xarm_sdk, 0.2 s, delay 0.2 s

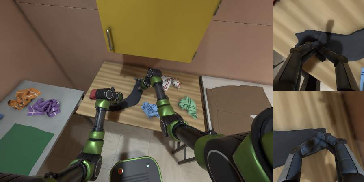R 712 -128 827, 64 21 -74, 72 -51 48, 0, tips 0 -5 142, 12 5 144, -12 7 145. L 557 69 825, 22 12 -97, 20 -98 -8, 0, tips 0 6 143, 12 -6 145, -12 -7 145. Base. Head -9 54. Camera 106 -11 1595, 57 -9 -82, -15 -99 0
right.set_servo_cartesian([711.9, -127.7, 827.4, 147.1, -28.2, 71.7])
right.set_gripper_position(0)
right.move_thumb(0.0, -5.0, 142.2)
right.move_index(11.5, 4.5, 143.9)
right.move_middle(-11.5, 7.4, 144.8)
left.set_servo_cartesian([557.5, 69.0, 825.0, -175.6, -14.0, 10.5])
left.set_gripper_position(0)
left.move_thumb(0.0, 6.2, 142.9)
left.move_index(11.5, -6.0, 145.1)
left.move_middle(-11.5, -6.5, 145.0)
base.move(0.0, 0.0, 0.0)
head.move(-8.7, 54.5)

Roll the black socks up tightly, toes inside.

right.set_servo_cartesian([716.5, -124.0, 811.9, 151.7, -24.8, 69.6])
right.set_gripper_position(2)
right.move_thumb(0.0, -1.3, 140.5)
right.move_index(11.5, 3.0, 143.2)
right.move_middle(-11.5, 3.0, 143.1)
left.set_servo_cartesian([562.4, 73.4, 809.7, -178.9, -8.4, 11.2])
left.move_thumb(0.0, -0.7, 139.8)
left.move_index(11.5, -1.0, 142.8)
left.move_middle(-11.5, 0.3, 142.1)
base.move(0.2, 0.0, 0.0)
head.move(-8.7, 54.4)
